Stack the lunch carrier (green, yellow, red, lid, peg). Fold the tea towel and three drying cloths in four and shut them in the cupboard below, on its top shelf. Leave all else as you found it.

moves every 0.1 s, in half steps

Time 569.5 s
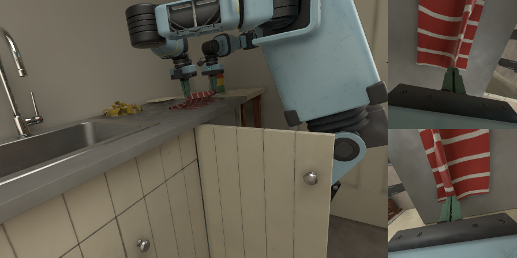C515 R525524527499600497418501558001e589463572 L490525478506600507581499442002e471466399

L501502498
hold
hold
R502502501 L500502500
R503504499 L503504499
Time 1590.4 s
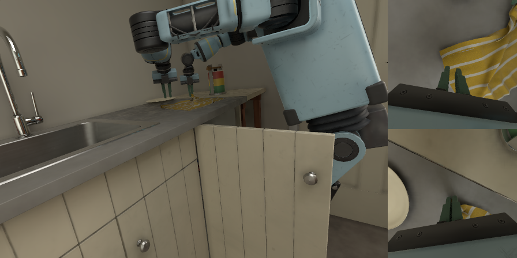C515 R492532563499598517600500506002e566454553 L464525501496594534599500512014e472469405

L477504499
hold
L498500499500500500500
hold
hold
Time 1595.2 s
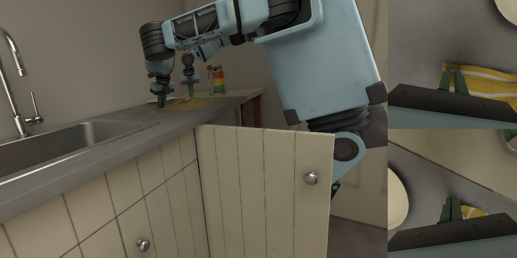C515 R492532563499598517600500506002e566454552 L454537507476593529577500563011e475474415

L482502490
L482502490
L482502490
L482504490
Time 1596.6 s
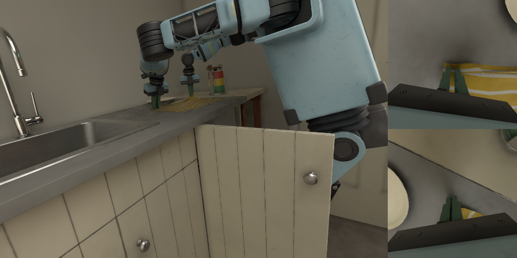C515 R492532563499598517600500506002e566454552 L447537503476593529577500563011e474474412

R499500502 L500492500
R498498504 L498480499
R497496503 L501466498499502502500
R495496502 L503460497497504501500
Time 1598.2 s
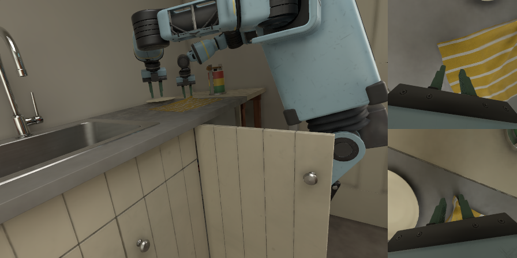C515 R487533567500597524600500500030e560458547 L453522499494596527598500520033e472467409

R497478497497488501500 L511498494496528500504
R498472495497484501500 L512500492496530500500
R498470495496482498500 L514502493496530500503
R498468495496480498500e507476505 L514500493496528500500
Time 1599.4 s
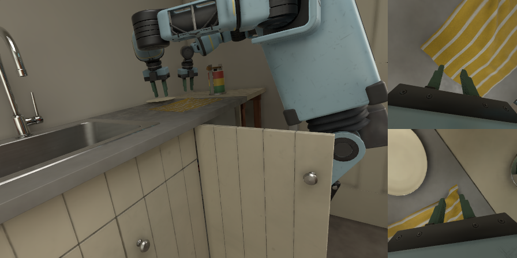C515 R489522561491598518585499552033e569449554 L459522496505598520597501474040e472467409

hold
hold
hold
R505500493500486500500 L501500498500504500503
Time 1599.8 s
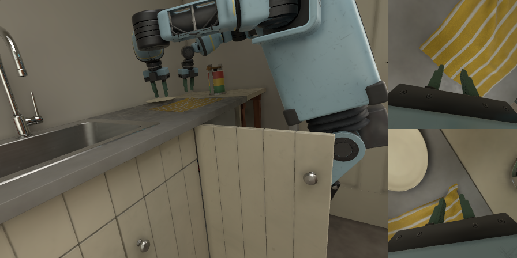C515 R490523561491598517584498555033e569449554 L459523496505598520596500473040e472467409

R510500487501472498503 L503500499499508502500
R513500486499468497500e513490510 L505502498497508501500
R511500485499466497500 L505502498498508499500
R513500486499466497500 L503502497500510500500
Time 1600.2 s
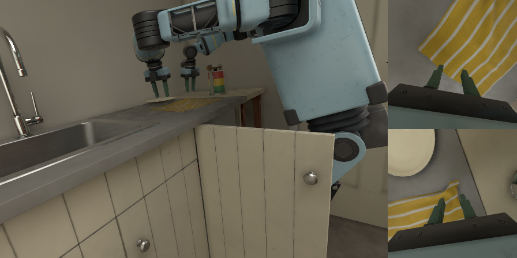C515 R492523558489598515571498570036e572448557 L460523495506598518595501469043e472467409

R511500485498466499500 L503500499499510502500
R511502485498466499500 L505502498497510501500
R513502486499466497503 L505502498498508499500
R513500486501466498500 L503502497500508500500
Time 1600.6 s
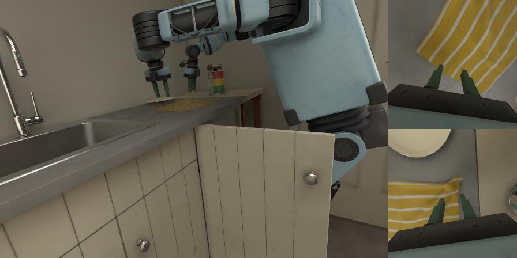C515 R494523555486599510548497588037e575448560 L461523495507598517592500461043e472467410

R513500486501468498500e510496507 L503502497499510502500
R511500485499468497500e507498505 L505500498497510501500
R511500485499466497500e510498507 L504500500498510499500
R513504486499466497500e509504508 L503504499498508499500
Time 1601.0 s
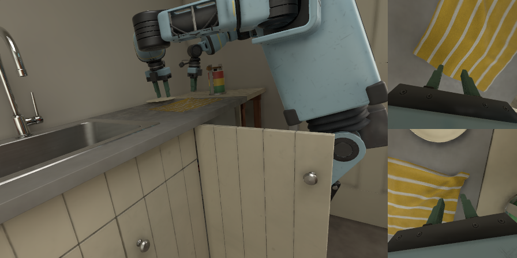C515 R497523551486599507524497597039e578448561 L462524494508598515589500454043e473467410

R513498486498466499500e512498507 L503500499499508502503
R513500484499466497503e510502507 L503500497499510502500
R513502484499468497500e508502506 L505502498500510500500
R513504484499468497500 L505504498498510499500
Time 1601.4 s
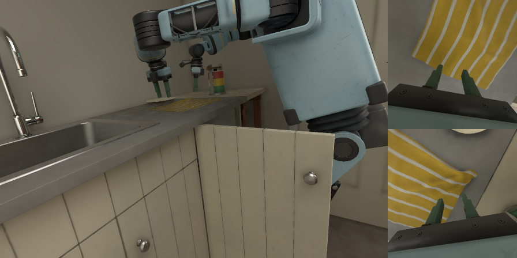C515 R500523548486599503498497600042e580448563 L463524494508599514586500448046e473467410

R510498487498466499500 L503500499499510502500
R513500486499466497500 L503500497499508502500
R514502487499466497500 L505502498497508501500
R513498486499468497503 L505502498498510499500
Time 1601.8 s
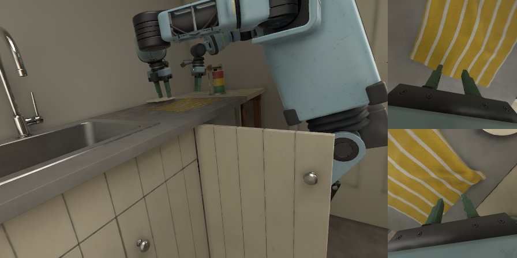C515 R503523545487599498473498596042e582449564 L463524493508599513582501442046e473467410

R513500486499468497500 L505502498498510499500
R513502486500466500500 L503502497499508502500
R513502486500466500500e506496502 L503500499499508502500
R513500484499466497500 L503500499498510499500
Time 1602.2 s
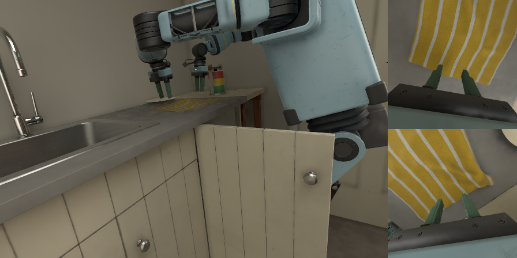C515 R506524542489599495449499586045e583450565 L464524493509599511578500437046e473467411

R513498486499468497503 L505500498498510499500
R512502488499470497500 L503502497499508502500
R511500489499474497500 L503502499499508502500
R508500492500482500500
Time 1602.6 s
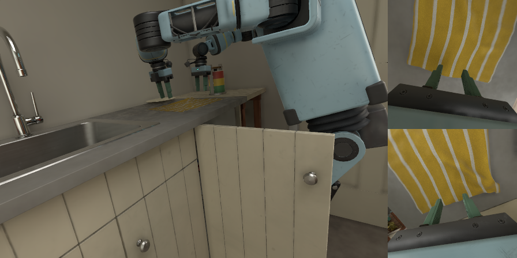C515 R508523539492599493431500572048e584450565 L465525493509599510573500432046e473467411

R504500495500490500500
L501500498
L501500498500502500500
R500500500500500500500
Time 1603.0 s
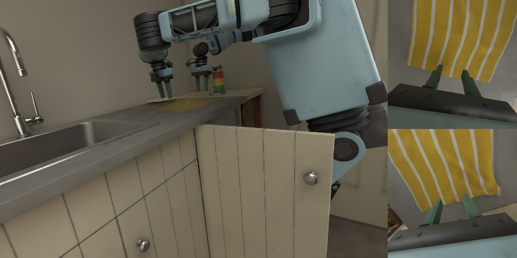C515 R509523539493599492428500569048e584451566 L465525493509599510573500431046e473468411

hold
hold
R497506501 L500506500500498500500
R494512499500498500500 L499512497
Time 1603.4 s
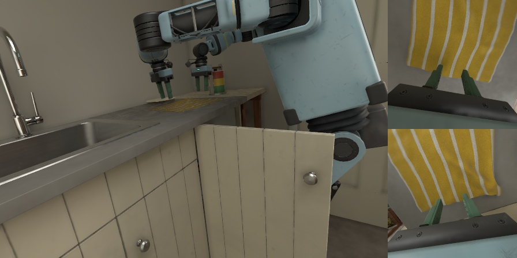C515 R508524539493599492427500569048e584451566 L465525492509599510573500431046e473468411

R488522497500494500500 L498524495500496500500
R486530496500494500500 L499536493500494500500
R488534497500496500500 L499538493500494500500e498512495
R492530499 L498530495500496500500
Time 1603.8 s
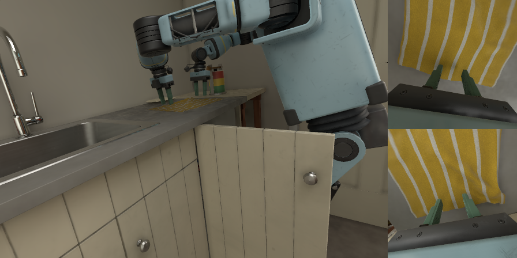C515 R506531538493599492425500566048e581455564 L465533491509599510575500434046e473471410

R498524499500498500500e493508497 L499524497
R500518500e497502497 L500520500
R500512500 L500514500
R500508500 L500506500
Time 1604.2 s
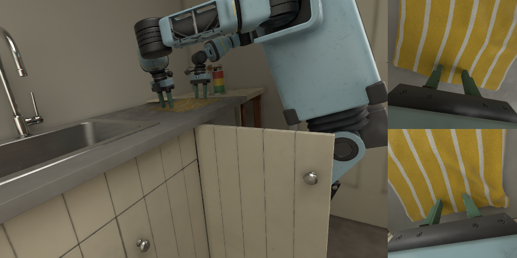C515 R506534538493599492425500566048e580456564 L465536491509599510575500434046e473472410

hold
L500500500
hold
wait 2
R500504500 L500504500
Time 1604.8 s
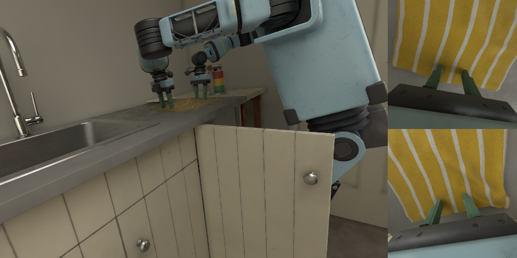C515 R506534538493599492425500566048e580456564 L465536491509599510575500434046e473472410

R500506500 L502508501
R500508500 L501508503
R498508499 L501508503
R499508497 L502508501
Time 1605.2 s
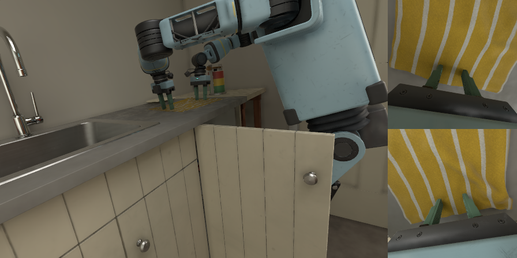C515 R506536538493599492425500566048e579457564 L465538491509599510575500434046e473473410

R499508497 L502510501
R500510500
hold
R500508500
L500510500
hold
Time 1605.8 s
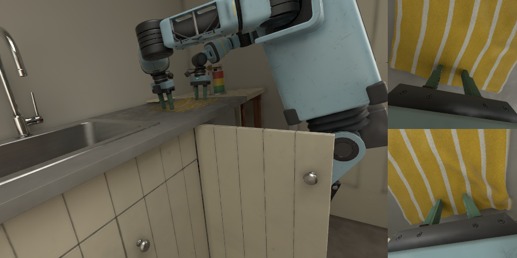C515 R505536538493599492425500566048e579458563 L465538491509599510575500434046e473473411

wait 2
R500506500 L500508500
hold
R500506500500500500490 L500508500499500497494
R500506500500500500490
R500508500500500500496
R500508500500500500503
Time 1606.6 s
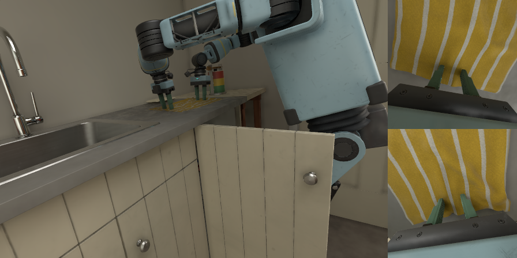C515 R505536538493599492425500566040e579458564 L465538491509599510575499434040e473473411

R502506501500500500493 L501508498500500500494
R502508501
L501510498
R499508502
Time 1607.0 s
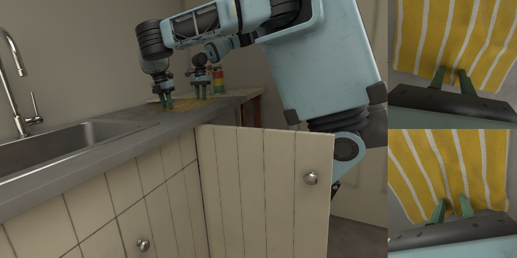C515 R506536538493599492425500566034e579458564 L465538491509599510575500434034e473473410

R499508502500500500495 L500510500498500499494
hold
hold
hold
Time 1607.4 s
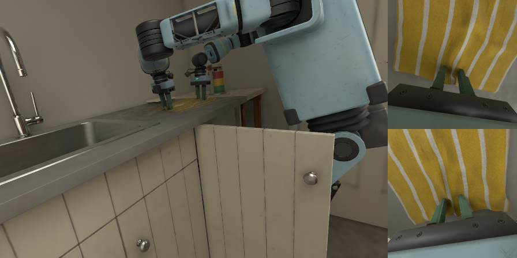C515 R506536538493599492425500566029e579458564 L465538491509599509575500434028e473473411

R499508502500498500493 L500508500500500500494
hold
hold
L500510500499500497500
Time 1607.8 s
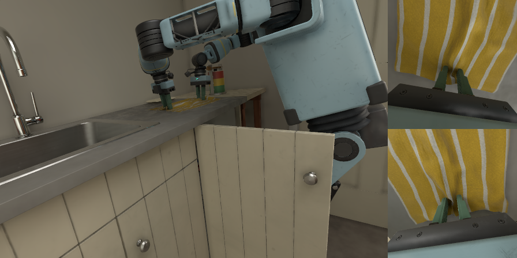C515 R506536538493599492424500565022e579458564 L465538491509599510575500434023e473473411

R499508502500500500494 L500510500499500497493
hold
hold
hold
R499510502500500500493 L501510498500500500494
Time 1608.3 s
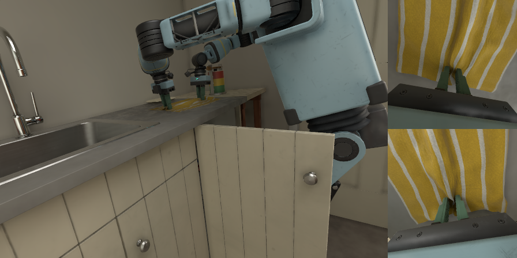C515 R506536538493599492424500565017e579458564 L465538491509599510575499434016e474474411

hold
R499508502
hold
R499508502500500500496 L498510499498498499496
hold
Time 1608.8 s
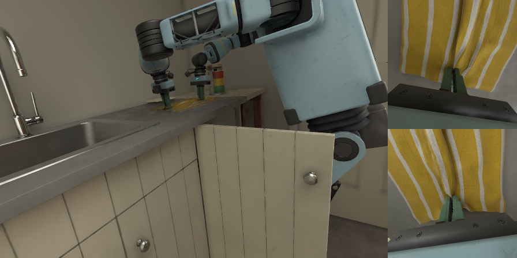C515 R505536538493599492424500565004e579458564 L465538491509599510575500434005e473474411

R499508502500500500504 L501510498498500499503
hold
R502508501500500500495 L501508498498500499495
hold
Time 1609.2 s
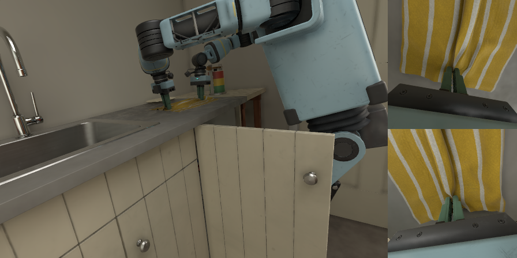C515 R505536538492599492424499565003e579458564 L465538491509599509575500434003e473473411

L498510499
hold
R499510502
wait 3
R499506502 L501506498
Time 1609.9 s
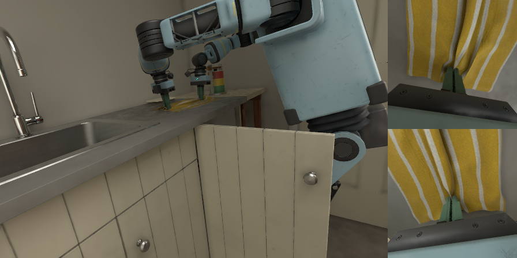C515 R506536538492599492424499565002e579458564 L465538491509599509575499434002e474474411

R502500501499500497500 L501500498
R502486501 L502488496499500497500
R500470500499500497500 L503472497
R503458499499500497500 L504458495499500497500
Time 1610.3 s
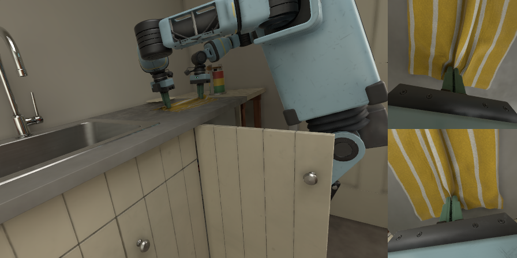C515 R506533538494599492424501565002e580456564 L466535491510599509575498434002e473472410

R503458497497500497500 L504456495499498497500
R503460499 L503460497499498497500
R503468499497498497500 L504468495
R500478500 L502476496499500497500
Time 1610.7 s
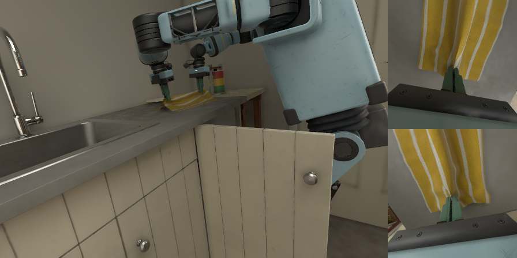C515 R506524537496599490424503565002e581453564 L466526490511599508576497435002e473468409

R500488500 L501486498
R500496500
hold
hold
hold
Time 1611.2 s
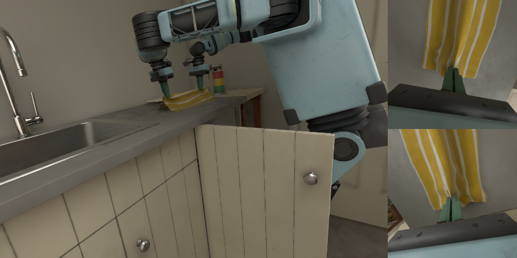C515 R506522537496599490424504565002e581452564 L467524490512599508576496435002e473468409

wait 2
R501504498 L501504498
hold
L500502500
R500500500
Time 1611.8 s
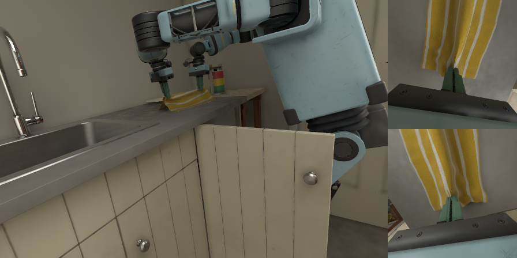C515 R506523537496599490424504565002e581452564 L467524490512599508576496435002e473468409

hold
hold
R500496500 L501496498
R503490499 L503490497
R506478496e503480499 L505478493500498500500
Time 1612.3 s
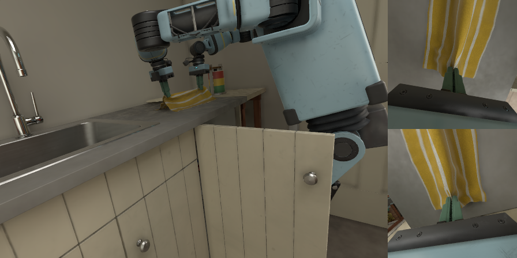C515 R507521537496599489424504565002e581452564 L467523489512599508576496435002e472467409

R508468492499500497500 L508468491498498499500
R508458491499498497500 L512458488499498497500
R508456491499498497500 L512454488499498497500e497472488
R508454491497498497500 L513454486
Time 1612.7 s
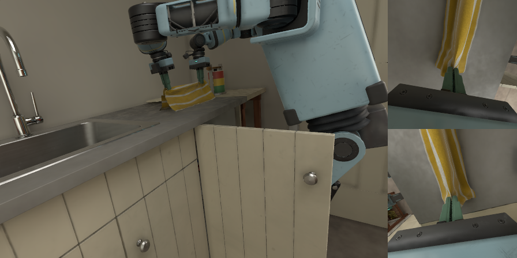C515 R509512535498599489423506564002e582447564 L469514487513599508577495436002e472463406

R511454489 L513454486496498498500
R514454488499498497500 L515456485497498497500
R519460482497498497500 L522460479
R530470471497498497500e514478502 L531470468497498497500
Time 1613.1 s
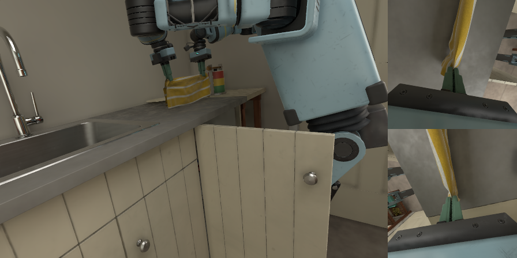C515 R512503531500599487422508563002e584443564 L474504483515599506578493437002e471459403

R540478463495498496500e520478504 L543478460496498494500
R549484458496498494500 L553484453496498494500
R551486452496498494500 L554488451496498494500
R552488450494498493500 L557490448494498493500e499492462
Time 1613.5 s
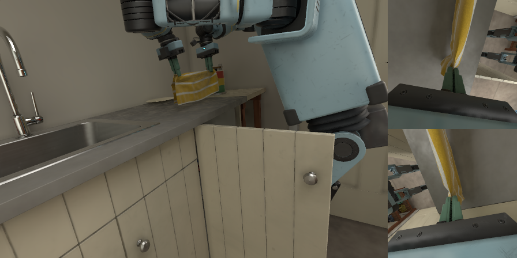C515 R523499522504599485422512561002e588439565 L485501472519598504578488439002e470458395

R551488452494498493500 L557490448494498493500
R553490453496498494500 L556490450494498493500
R553494453494498493500e514492504 L554494449494498493500
R550496454494498493500e512492503 L551498452494500493500
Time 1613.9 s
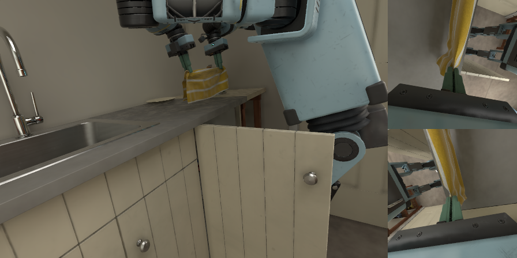C515 R534497512508598481422518560002e592437566 L497499461523597501579482441002e471457386

R547502455494498493500e506494501 L549502456494500493500
R547506455494500493500e506494501 L549506456494500493500
R547508455494500493500 L547508455494500493500
R547508455494500493500 L547510455494500493500
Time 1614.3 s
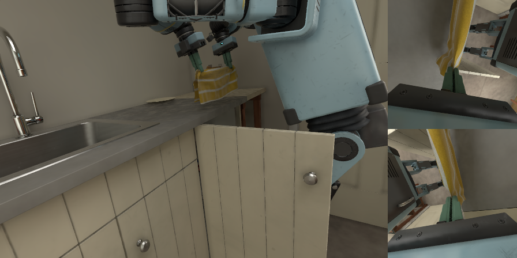C515 R545499502513597478423524559002e593436566 L508500451527596497577476442002e471457380

R547510457494500493500 L547510457494500493500
R542506462494500493500 L542506462496500494500
R538504466496500494500 L536506466496500494500
R525504476497500497500 L525504476
